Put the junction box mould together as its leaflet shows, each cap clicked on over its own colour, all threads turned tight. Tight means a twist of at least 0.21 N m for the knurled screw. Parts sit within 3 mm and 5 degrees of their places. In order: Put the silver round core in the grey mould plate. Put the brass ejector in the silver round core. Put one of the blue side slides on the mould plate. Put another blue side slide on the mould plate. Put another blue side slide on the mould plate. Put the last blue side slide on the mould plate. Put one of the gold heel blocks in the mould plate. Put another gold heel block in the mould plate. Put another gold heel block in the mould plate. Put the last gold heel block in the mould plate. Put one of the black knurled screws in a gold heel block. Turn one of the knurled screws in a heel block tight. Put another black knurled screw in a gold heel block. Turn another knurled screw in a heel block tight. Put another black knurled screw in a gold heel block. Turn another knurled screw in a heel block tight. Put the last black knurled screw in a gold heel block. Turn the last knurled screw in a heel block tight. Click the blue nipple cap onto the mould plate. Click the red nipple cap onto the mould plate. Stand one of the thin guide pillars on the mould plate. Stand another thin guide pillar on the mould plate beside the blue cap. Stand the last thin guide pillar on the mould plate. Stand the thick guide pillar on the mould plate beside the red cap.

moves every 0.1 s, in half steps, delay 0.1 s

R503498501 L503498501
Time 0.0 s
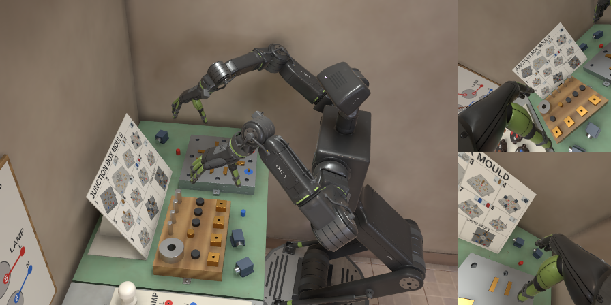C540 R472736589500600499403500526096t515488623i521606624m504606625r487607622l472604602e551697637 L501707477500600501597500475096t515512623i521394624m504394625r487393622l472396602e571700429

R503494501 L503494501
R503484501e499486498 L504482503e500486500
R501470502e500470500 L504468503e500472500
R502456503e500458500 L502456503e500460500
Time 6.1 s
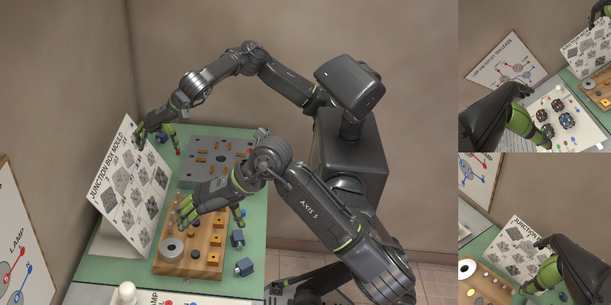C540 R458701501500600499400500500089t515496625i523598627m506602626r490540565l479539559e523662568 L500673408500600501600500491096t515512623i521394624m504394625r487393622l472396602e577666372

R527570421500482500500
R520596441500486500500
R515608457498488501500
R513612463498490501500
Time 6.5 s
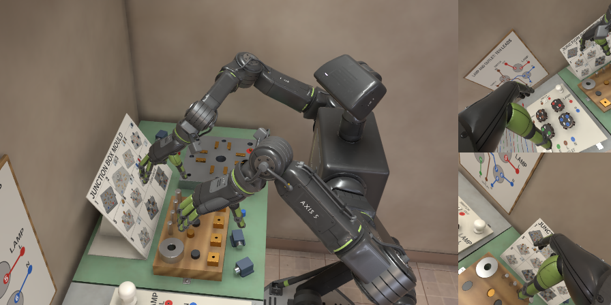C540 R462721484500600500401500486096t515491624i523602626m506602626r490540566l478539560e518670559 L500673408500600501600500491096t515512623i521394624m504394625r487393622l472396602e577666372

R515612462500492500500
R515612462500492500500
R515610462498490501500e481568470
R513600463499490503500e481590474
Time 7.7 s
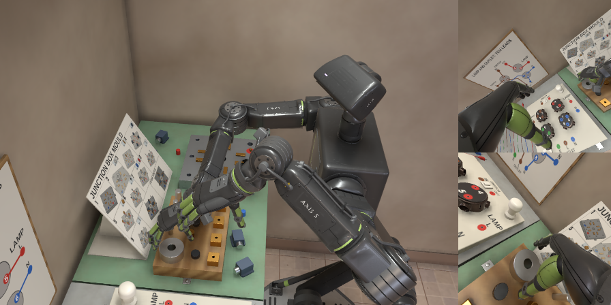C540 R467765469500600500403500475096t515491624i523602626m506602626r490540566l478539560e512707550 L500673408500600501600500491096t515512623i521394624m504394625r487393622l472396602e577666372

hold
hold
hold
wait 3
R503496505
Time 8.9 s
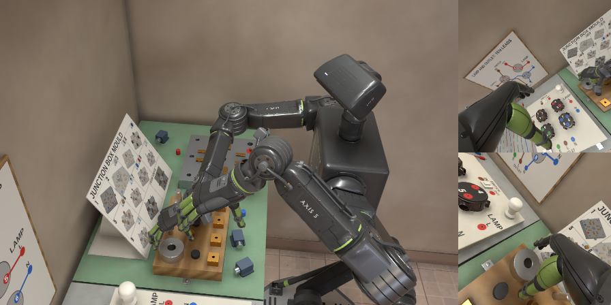C540 R467765469500600500403500475096t515491624i523602626m506602626r490540566l478539560e512708550 L500673408500600501600500491096t515512623i521394624m504394625r487393622l472396602e577666372

R495528496e505540488
R498538497e506540490
R500534500e505528493
R501520502
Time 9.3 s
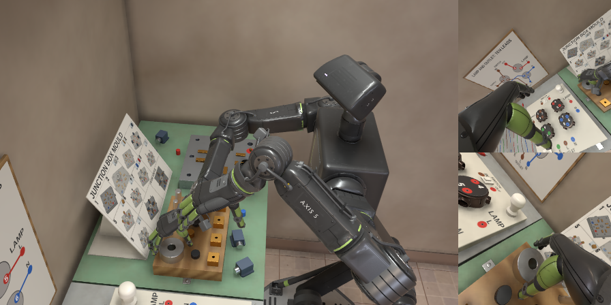C540 R466772469500600500403500475096t515491624i523602626m506602626r490540566l478539560e512714549 L500673408500600501600500491096t515512623i521394624m504394625r487393622l472396602e577666372

hold
hold
R504498503
Rt500507501i500496500m500495500
Rt500513501i500490500m500489500
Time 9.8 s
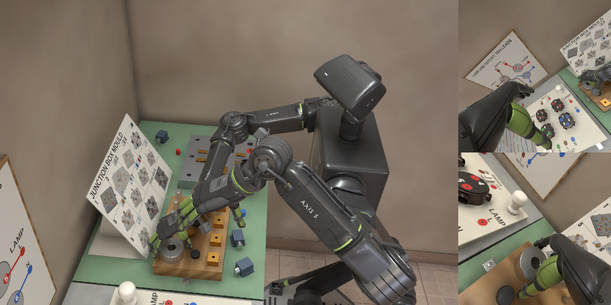C540 R466774468500600500403500475095t515491624i523602626m506602626r490540566l478539560e513715548 L500673408500600501600500491096t515512623i521394624m504394625r487393622l472396602e577666372

R501498502t500512500i501490500m500489500
Rt500509499i501491499m501489499
Ri500490500m501488500
Rt500499500i500501500m500499500
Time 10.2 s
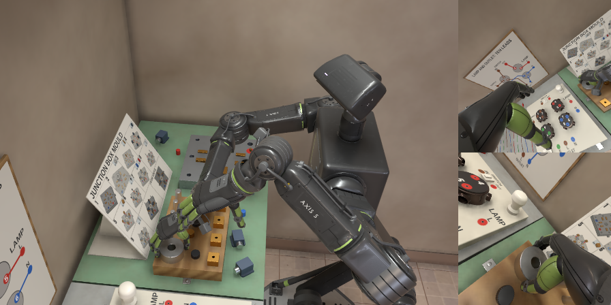C540 R466774469500600500403500475071t515504624i524590625m506590625r490540566l478539560e513715548 L500673408500600501600500491096t515512623i521394624m504394625r487393622l472396602e577666372

Rt500515500i499496500m500495499r500500499l501500499
Rt501530498i499490500m499489498r500500497l501500497
Rt502539494i499483499m500482497
Rr500500497l501500497
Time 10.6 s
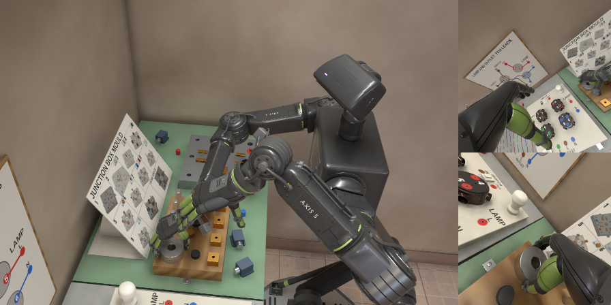C540 R466774469500600500403500475068t515506625i524589625m506589625r490540564l479539558e513715548 L500673408500600501600500491096t515512623i521394624m504394625r487393622l472396602e577666372

Rt502538493i498481499m500480497r500500497
Rr500500497l500500498
Rr500500497l500500498
hold
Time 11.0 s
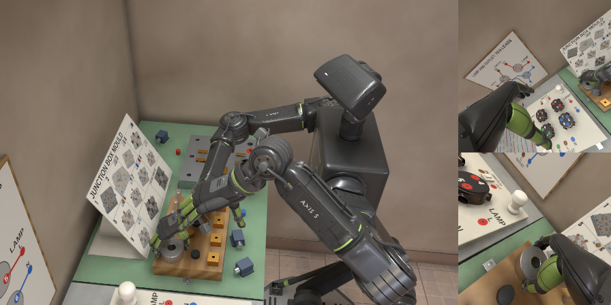C540 R466774469500600500403500475068t516506625i524589625m506589625r491540561l479539555e513715548 L500673408500600501600500491096t515512623i521394624m504394625r487393622l472396602e577666372

Ri499481499r500501497l500501498
R501488502
R501472502
R501450502r499501499l500501499
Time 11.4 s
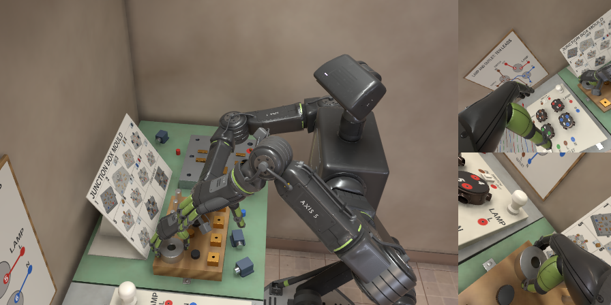C540 R466773469501600500403501475068t516506625i524589625m506589625r491541557l479540552e513715548 L499673408500600501600500491096t515512623i521394624m504394625r487393622l472396602e577666372

R503428501
R505408504
R508400509m500480496r500501499l500501499
R515414535500504500500
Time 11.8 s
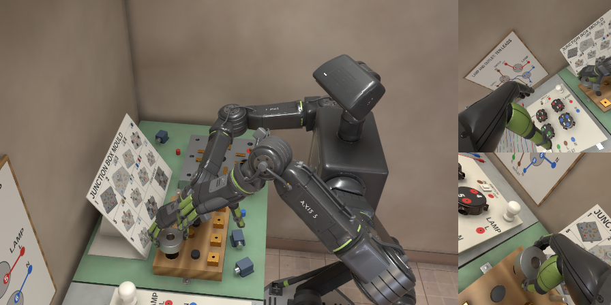C540 R466757469500600500403500475068t516506625i524589625m506589626r490541557l478541552e512706550 L500673408500600501600500491096t515512623i521394624m504394625r487393622l472396602e577666372

R525448578500506500500
R532472610500508500500e508494601
R537484624500510500500
R540490624500510500500
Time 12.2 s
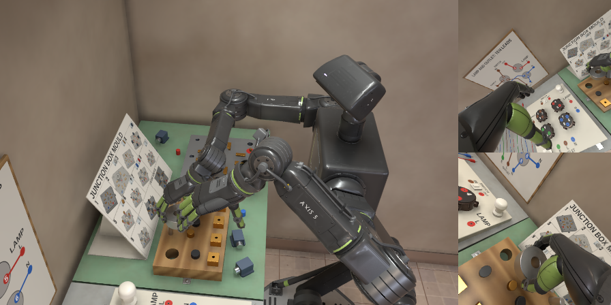C540 R472750489500600499402499480068t516506625i525589625m506589626r490542556l478542551e514703570 L499673408500600501600500491096t515512623i521394624m504394625r487393622l472396602e577666372

R539490623500510500500
R540490620502510499500
R540492620502510499500
R538494621502510499500
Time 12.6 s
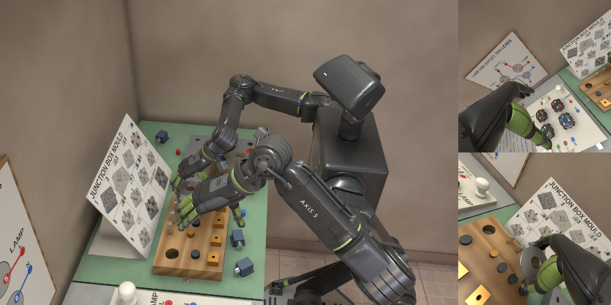C540 R481750515499600500401499487068t516506625i525589625m506589626r490542556l478542551e523703593 L500673408500600501600500491096t515512623i521394624m504394625r487393622l472396602e577666372

R537498624499510498500
R539502623499510498500
R541506622502510499500
R539506618502510499500
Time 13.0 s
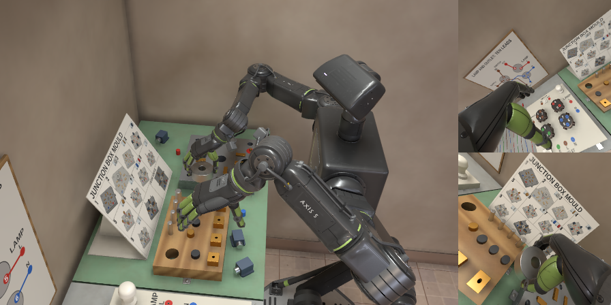C540 R489752541499600500400499495068t516506625i525589625m506589626r490542556l478542551e542704614 L500673408500600501600500491096t515512623i521394624m504394625r487393622l472396602e577666372

R537508619500510500500
R537508619500510500500
R539508618500510500500
R538508612500510500500
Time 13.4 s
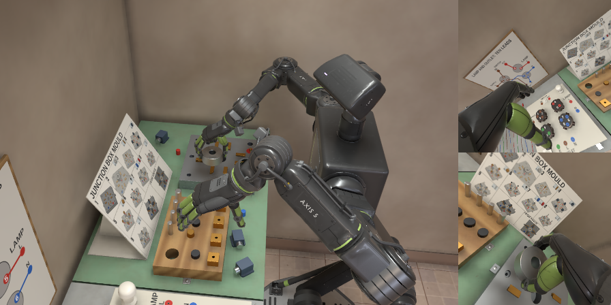C540 R496755564500600500400500501068t516506625i525589625m506589626r490542556l478542551e561704625 L500673408500600501600500491096t515512623i521394624m504394625r487393622l472396602e577666372

R534512605500510500500
R526520579
R516528544502504499500
R506528515
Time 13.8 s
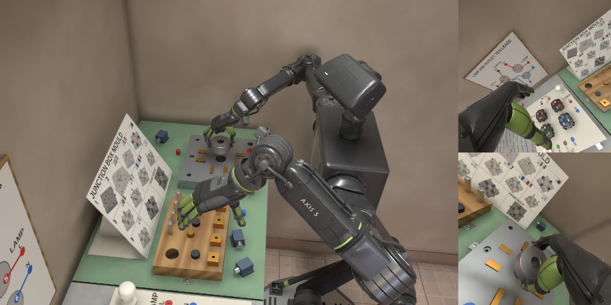C540 R502761584500600500400500507068t515506625i525589625m506589626r490542556l478542551e585703631 L500673409500600501600500491096t515512623i521394624m504394625r487393622l472396602e577666372

R501520502
R501512497
R501504497
R502498499
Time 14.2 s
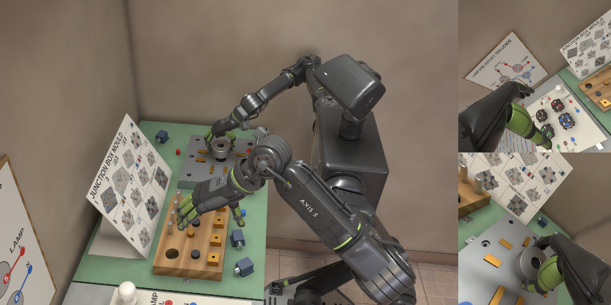C540 R502766585500600501400500508068t515506625i525589625m506589626r490542556l478542551e584704631 L499673408500600501600500491096t515512623i521394624m504394625r487393622l472396602e577666372

hold
hold
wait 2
R503490498498500501500
hold
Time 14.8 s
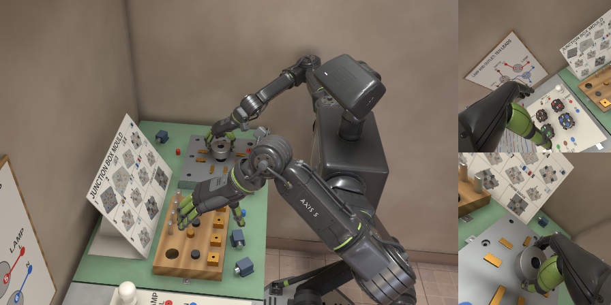C540 R502766585500600500400500508068t515506625i525589625m506589626r490542556l478542551e585704631 L500673408500600501600500491096t515512623i521394624m504394625r487393622l472396602e577666372

hold
R502492499
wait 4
R503490496
R502490495
hold
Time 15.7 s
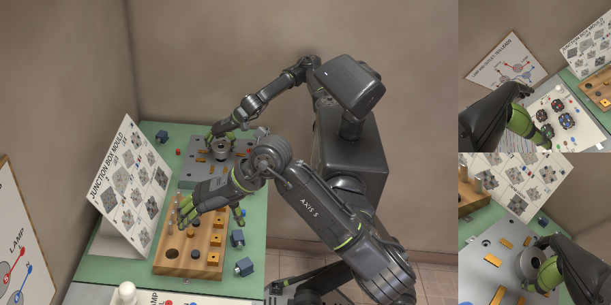C540 R502767584500600500400500508068t515506625i525589625m506589626r490542556l478542551e584704631 L500673408500600501600500491096t515512623i521394624m504394625r487393622l472396602e577666372

hold
hold
R503496498503500501500
R503500498
R503500498503500501500
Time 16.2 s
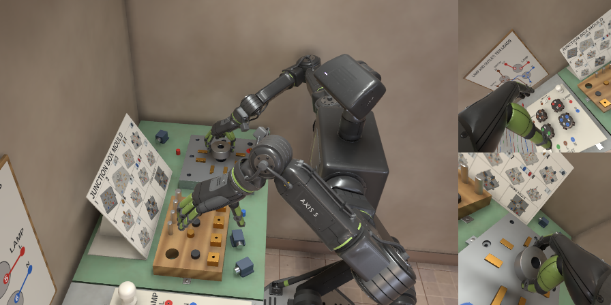C540 R502767584500600501400500508068t515506625i525589625m506589626r490542556l478542551e584705631 L500673408500600501600500491096t515512623i521394624m504394625r487393622l472396602e577666372

R503498496503500501500
hold
hold
R502490499
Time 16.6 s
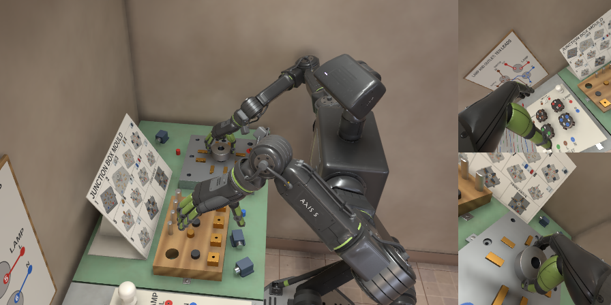C540 R502769584500600502400500508068t515506625i525589625m506589626r490542556l478542551e583705631 L500673408500600501600500491096t515512623i521394624m504394625r487393622l472396602e577666372

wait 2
R503490501
R502492503
Rt503538493i497481499r500501500
hold
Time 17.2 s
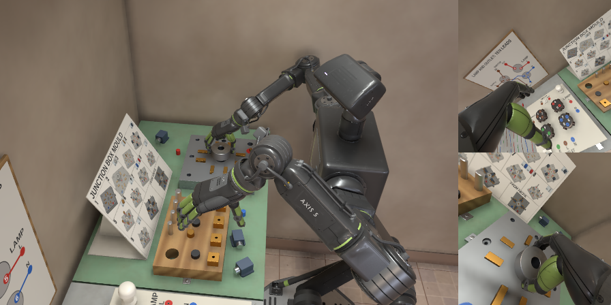C540 R502769585500600502400500508068t515506625i524589625m506589626r490542556l478542551e584705631 L500673408500600501600500491096t515512623i521394624m504394625r487393622l472396602e577666372

hold
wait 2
R503492498
R503494498
R503496498
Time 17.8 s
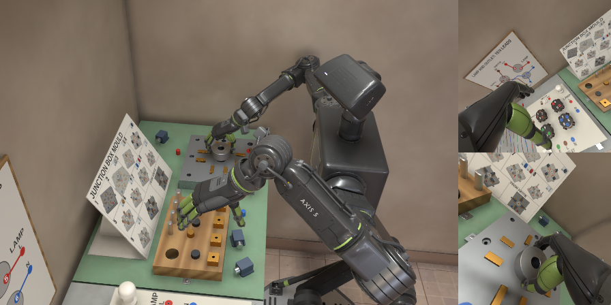C540 R502769585500600502400500508068t516506625i524589625m506589626r490543556l478542551e584705631 L500673408500600501600500491096t515512623i521394624m504394625r487393622l472396602e577666372

R503498496
R501498497
R502498499
hold
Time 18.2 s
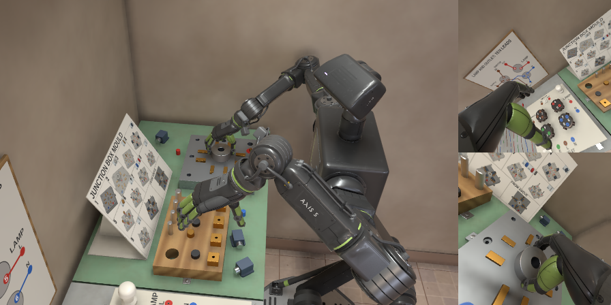C540 R502770584500600502400500508068t516506625i524589625m506589626r490543556l478542551e583705631 L500673408500600501600500491096t515512623i521394624m504394625r487393622l472396602e577666372

hold
hold
R502500499
R502510499
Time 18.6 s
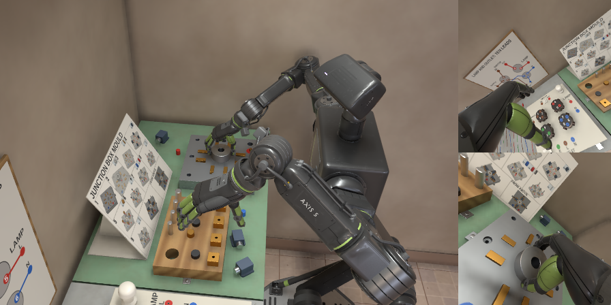C540 R502771584500600502400500508068t516506625i524589625m506589626r490543556l478542551e583706631 L500673408500600501600500491096t515512623i521394624m504394625r487393622l472396602e577666372

R503510498t501538493
R502504499
hold
hold
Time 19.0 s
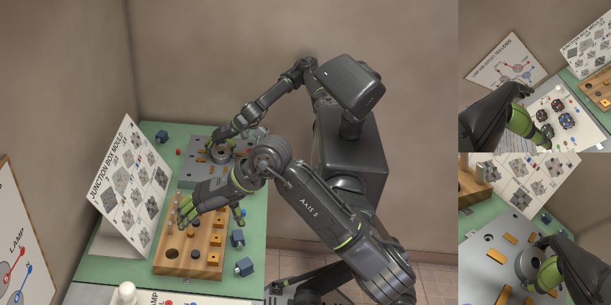C540 R502774584500600502400500508068t516506625i524589625m506589625r490543556l478542551e583706631 L500673408500600501600500491096t515512623i521394624m504394625r487393622l472396602e577666372

hold
R502500499t500529497i499485500m500485498
Rt500510500i500495500m500495500
R502498499t500499500i500501500m500501500
Rt500497500i500503500m500503500
Rt500496500i500505500m500505500
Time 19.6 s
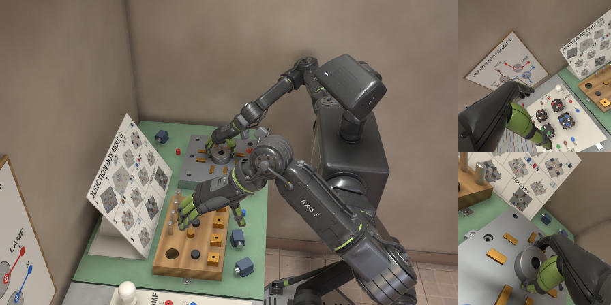C540 R502774584500600502400499508071t516504625i524590625m506590626r490543556l478542551e582706631 L500673408500600501600500491096t515512623i521394624m504394625r487393622l472396602e577666372

R504496500t500488499i500511500m500512500r500499502l501498502
R503484501t500491500i500507500m501507500r500498506l500499503
R502468499t500496500i500502500m501502500r500499504l500498505
R502462499r500499503
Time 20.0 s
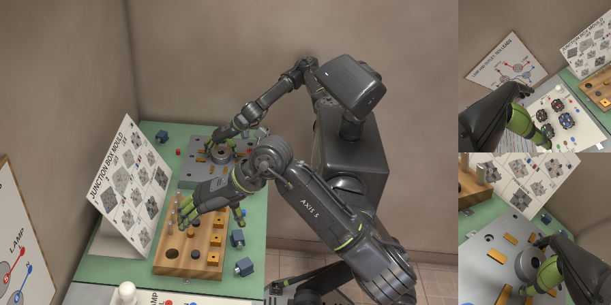C540 R503773584500600502400499508091t516494624i524600626m506600626r490541559l478541553e583706631 L500673408500600501600500491096t515512623i521394624m504394625r487393622l472396602e577666372

R501464502r500500502
R500476500l500500502
Rr500500502
Rr500500502l501500502
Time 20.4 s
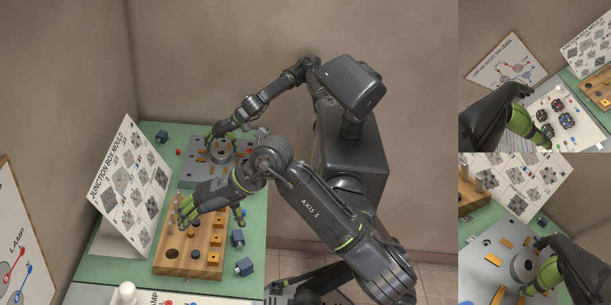C540 R503766584500600502400499508089t516495625i524598626m507599626r490541563l478540557e584705631 L500673408500600501600500491096t515512623i521394624m504394625r487393622l472396602e577666372

Rr500500502
Rr500500502
Rl500500501
R501500502r500499501
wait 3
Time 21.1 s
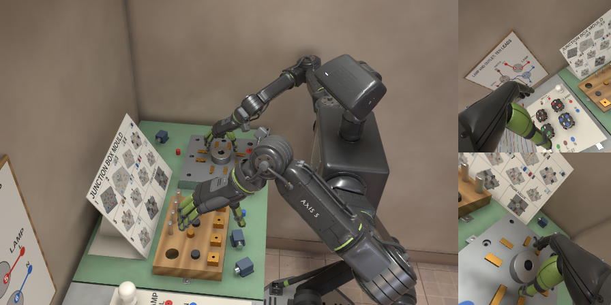C540 R503766584500600502400500508089t516495625i524598626m507599626r490540566l479539559e584705631 L500673408500600501600500491096t515512623i521394624m504394625r487393622l472396602e577666372

R495482482t499511500i500490500m500489500
R490468458i500489500e455496493
R481470421t500510499i500491499m500489499
R475480395t500509499i500491499m500488499
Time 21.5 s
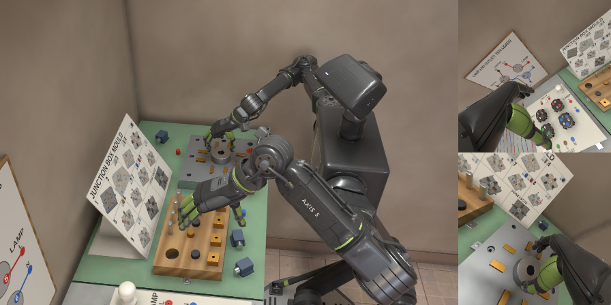C540 R500761575499600502400499508067t515506625i524588626m507587626r490540566l479539559e575704630 L500673408500600501600500491096t515512623i521394624m504394625r487393622l472396602e577666372

R474484379t500511500i500489500m500488500
R473484378499502498500t500512500i500488500m500490500
R472486376t500508500i500496500m500497499e365508422
R473488378t500501500i500496500m500497500e374502410
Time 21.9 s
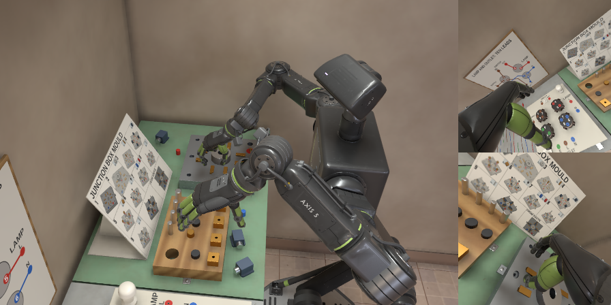C540 R494758549501600501400500509041t515519624i524575625m507575625r490540566l479539559e547707618 L500673408500600501600500491096t515512623i521394624m504394625r487393622l472396602e577666372

R473490378t500499500i500499500m500499500
R474494377t501513498i499492499m499492499r500501498l500500499
R474494377t500503500i500499500m500499500r499500500l500499500
R473498378t500509498i500495499m500496499r500500499l500500499
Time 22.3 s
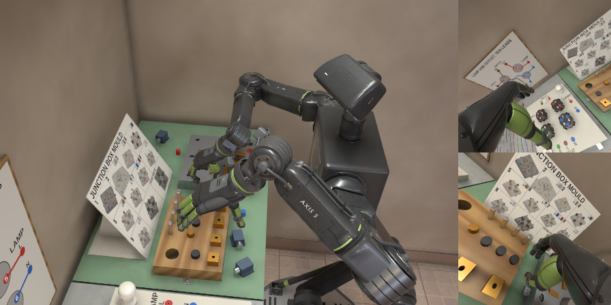C540 R487757522501600501400501509030t516525624i523571625m506570624r490540565l478539559e525708595 L500673408500600501600500491096t515512623i521394624m504394625r487393622l472396602e577666372

R473500378t499495501i500503501m500503501r500500501l500500501
R474502379
R477508386499502503500
R480518403
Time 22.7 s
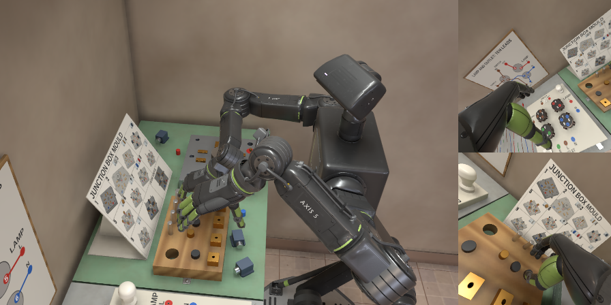C540 R481759496501600501400501509037t515521624i523573626m506573625r490540566l478539560e514709569 L500673408500600501600500491096t515512623i521394624m504394625r487393622l472396602e577666372

R487532441
R496542477
R501538497
R502526503
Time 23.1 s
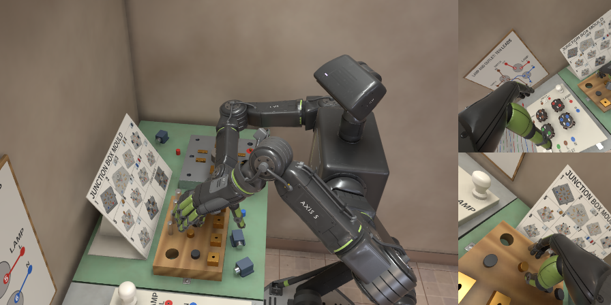C540 R479767487500600501400500510037t515521624i523573626m506573625r490540566l478539560e513713561 L500673408500600501600500491096t515512623i521394624m504394625r487393622l472396602e577666372

R502514503498500501500
R501510502
hold
hold
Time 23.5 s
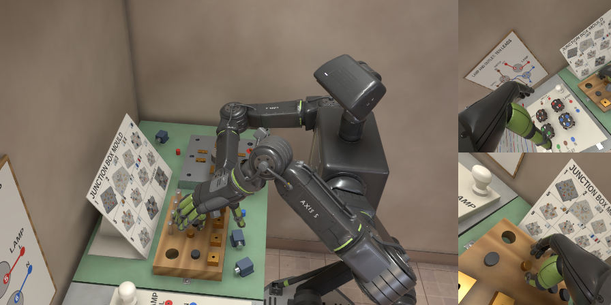C540 R479769487500600501400500510037t515521624i523573626m506573625r490540566l478539560e513715561 L500673408500600501600500491096t515512623i521394624m504394625r487393622l472396602e577666372

hold
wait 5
R504496503
R505496504
hold
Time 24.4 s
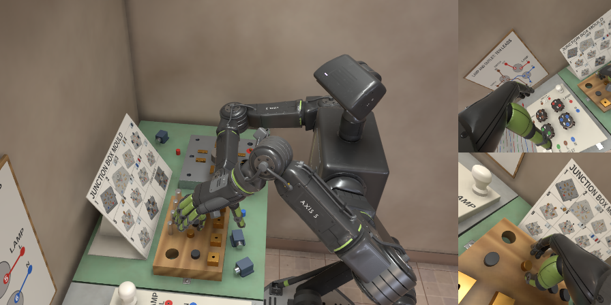C540 R479769487500600501400500510037t515521624i523573626m506573625r490540566l478539560e513714561 L500673408500600501600500491096t515512623i521394624m504394625r487393622l472396602e577666372

hold
hold
R501510502498498501500
R501522502
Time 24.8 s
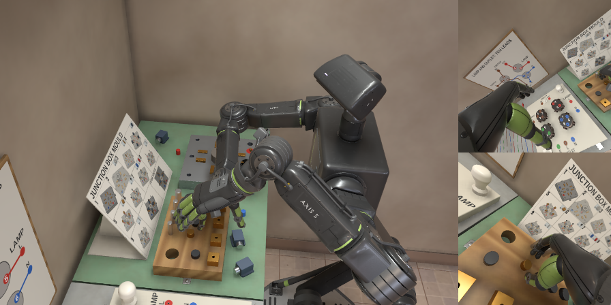C540 R479769488500600501400500510037t515521624i523573626m506573625r490540566l478539560e513714561 L500673408500600501600500491096t515512623i521394624m504394625r487393622l472396602e577666372

R501526502498500501500
R501524502
R501514502
R503504501
